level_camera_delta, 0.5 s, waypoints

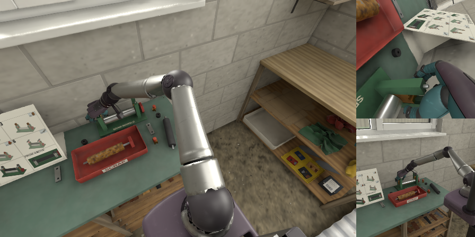R -419 703 578, -27 89 37, -84 -2 -54, 45, tips 15 17 124, 24 78 125, 7 78 126, -10 41 59, -21 39 53. Base. Camera 804, 0 78 63, 100 0 0

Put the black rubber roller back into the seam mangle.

R546434495495506494511t500493500i500505500m500505500r500499506l501500504
